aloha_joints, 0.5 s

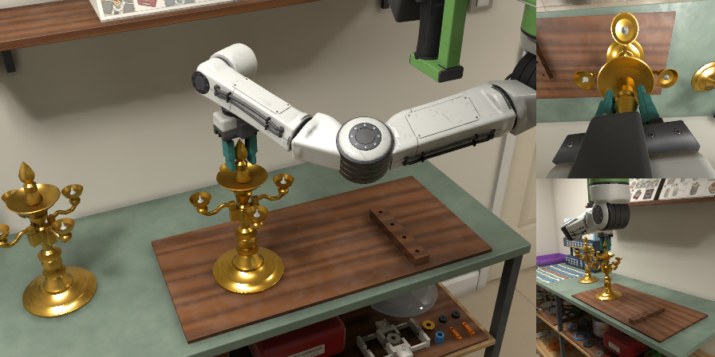R joints -90 76 64 65 -66 -107 -157, 653 504 330, 0 -1 -100, -14 99 -1, 41. Torso joints 597. Base. Camera -475 847 1035, 79 -28 -54, -36 -93 -4
[-1.568, 1.330, 1.120, 1.136, -1.152, -1.861, -2.738, 0.43, 0.597, 0.000, 0.000, 0.000]

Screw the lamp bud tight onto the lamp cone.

[-1.569, 1.329, 1.119, 1.138, -1.151, -1.862, -2.750, 0.02, 0.597, 0.000, 0.000, 0.000]
